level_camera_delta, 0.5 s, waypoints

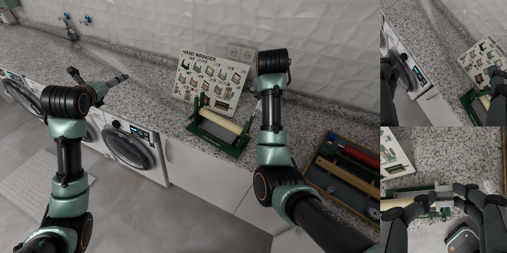R 285 446 527, 29 87 39, 77 3 -64, 19, tips 0 -17 144, 12 19 146, -12 19 146. L -286 373 501, -7 49 87, 87 -40 29, 126, tips 0 75 145, 12 -74 147, -12 -74 147. Base. Head 0 49. Camera 757, 0 75 66, 100 0 0

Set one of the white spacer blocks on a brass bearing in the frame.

R502501501500500500485t500518492i500486495m500486495 L502500501500500500500 B495503523 E499500
